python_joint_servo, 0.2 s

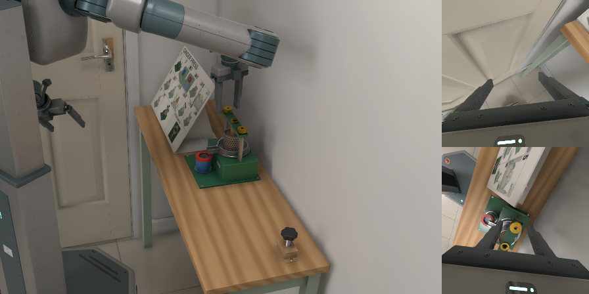R joints 65 57 -87 107 71 -76 159, 534 -346 208, 0 0 -100, 95 -30 0, 70. L joints -32 28 -23 114 -18 -48 -101, 317 284 -12, 58 6 -81, 47 -84 27, 128. Torso joints 930. Base. Camera -864 -1281 1059, 71 48 -52, 59 -81 5
right.servo_j([1.131, 0.996, -1.522, 1.867, 1.239, -1.335, 2.783])
right.gripper.move(0.070)
left.servo_j([-0.550, 0.487, -0.396, 1.993, -0.321, -0.842, -1.759])
left.gripper.move(0.128)
torso.move(0.930)
base.move(0.000, 0.000, 0.000)

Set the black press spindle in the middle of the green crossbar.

right.servo_j([1.167, 1.044, -1.526, 1.913, 1.269, -1.352, 2.775])
left.servo_j([-0.550, 0.487, -0.396, 1.991, -0.323, -0.840, -1.758])
